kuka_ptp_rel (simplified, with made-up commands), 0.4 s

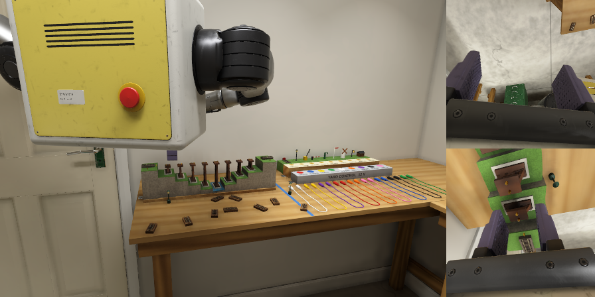R joints 81 5 -103 88 -98 75 -24, 467 79 170, 0 1 -100, -94 -34 0, 38. L joints 16 125 11 116 133 -98 28, 302 410 602, 0 0 -100, 0 -100 0, 94. Torso joints 652. Base. Camera -502 -285 444, 96 16 -24, 16 -99 0

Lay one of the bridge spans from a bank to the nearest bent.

R: PTP_REL {A1 -1.77, A2 16.29, A3 -0.69, A4 12.37, A5 -5.35, A6 -4.19, A7 15.12}
